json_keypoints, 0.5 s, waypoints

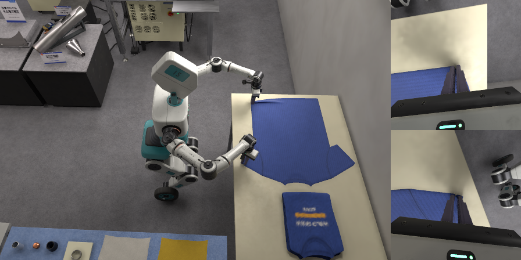R 498 -264 814, 0 1 -100, -81 58 0, 11. L 601 230 814, 0 0 -100, 3 100 0, 5. Base. Camera 230 -1132 2446, -2 56 -83, 100 1 -2
{"right": {"points": [497.6, -264.6, 934.3, 510.2, -272.9, 814.3, 485.1, -255.1, 814.4]}, "left": {"points": [600.4, 230.4, 934.5, 601.1, 242.9, 814.5, 600.2, 217.6, 814.5]}, "base": [0.0, 0.0, 0.000]}

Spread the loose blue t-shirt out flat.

{"right": {"points": [499.0, -265.9, 930.3, 509.6, -273.0, 810.4, 489.7, -258.9, 810.3]}, "left": {"points": [601.3, 229.4, 930.4, 601.1, 242.2, 810.3, 600.3, 215.3, 810.5]}, "base": [0.0, 0.0, 0.001]}
